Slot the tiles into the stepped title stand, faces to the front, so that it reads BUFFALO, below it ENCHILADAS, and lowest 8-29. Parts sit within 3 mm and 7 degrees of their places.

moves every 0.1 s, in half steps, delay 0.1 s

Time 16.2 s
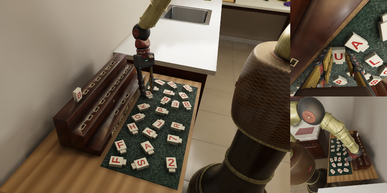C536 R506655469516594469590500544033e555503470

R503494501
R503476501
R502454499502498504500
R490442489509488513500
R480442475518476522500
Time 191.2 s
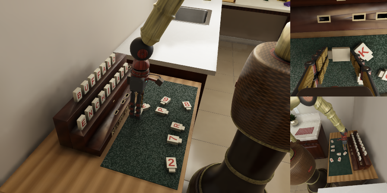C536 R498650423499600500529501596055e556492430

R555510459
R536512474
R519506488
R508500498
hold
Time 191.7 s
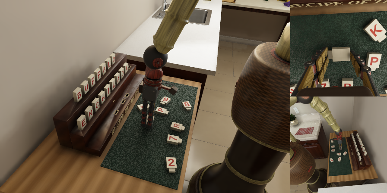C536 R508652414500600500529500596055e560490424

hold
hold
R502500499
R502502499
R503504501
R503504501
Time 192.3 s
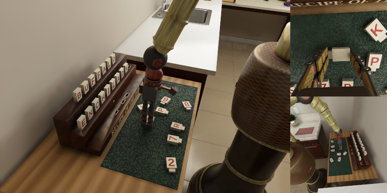C536 R508653414500600500529500596055e559491424

R503504501
R503504501
R503504501
R503504501
R503504501
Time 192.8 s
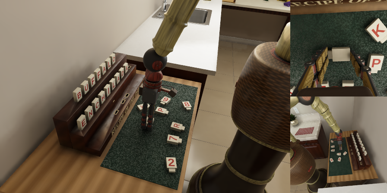C536 R508655414500600500529500596055e559492424

R503504501
R503504501
R503504501
R503496501
hold
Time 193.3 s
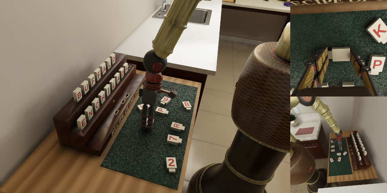C536 R508656414500600500529501596055e558494423

hold
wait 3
R503496501500500500510
hold
hold
hold
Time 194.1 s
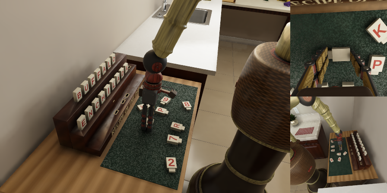C536 R508656414500600499529501596055e558494424

hold
hold
hold
hold
R504488500
R504470500
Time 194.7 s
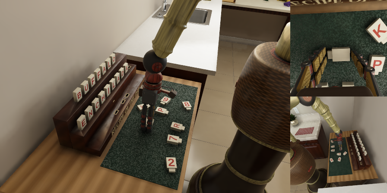C536 R508656414500600499529500596065e558494424

R502448499502502499500
R502430499502510499500
R501426497506526499500
R501438493512552496500
R500456487516574496500
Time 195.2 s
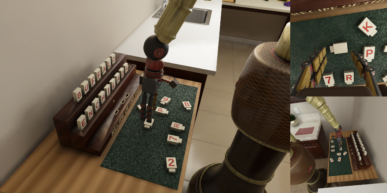C536 R508641414501600503543497590065e563483423

R497472486520580499500
R497482486519580501477
R497490486521580505500
R498496488523580508500
R500504491523580513500
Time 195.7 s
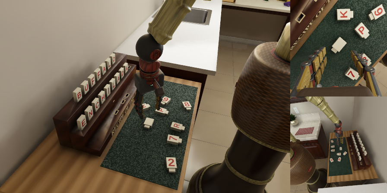C536 R507636410507598519592486536064e564483416

R501512493522574516500
R503516496520564517500
R504520498516550514500
R504520503512534510500
R504518507506518506500
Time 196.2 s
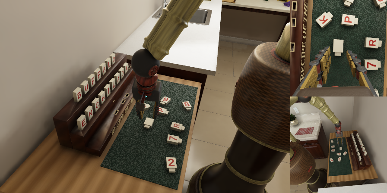C536 R506641409510594532597498476042e562491409

R505508504502508504500
hold
hold
R502496499
R501498502
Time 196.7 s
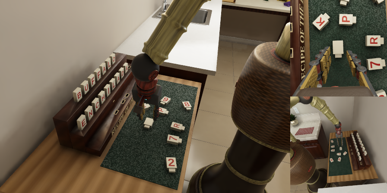C536 R507643410510594533596500471042e561493409

R502506504
R503514505
R505522509
R506524511
R507526512
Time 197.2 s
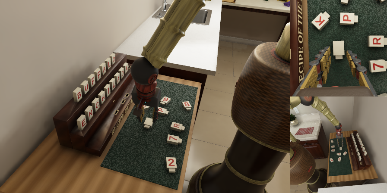C536 R507647411510594533596500471042e560496409

R506526511
R506524511
R506518508500500500483
R505508504
hold
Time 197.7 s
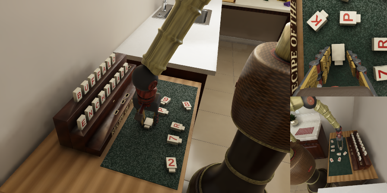C536 R508654413511594533596499471042e558501410

hold
hold
hold
hold
hold
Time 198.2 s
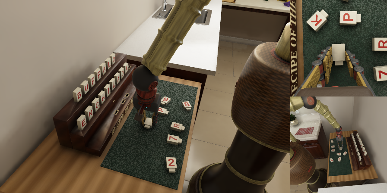C536 R508654413510594533596500471033e558502410

R503488501
R503466501
R503450501494500497500
R502454504479498486500
R502466508463498477500
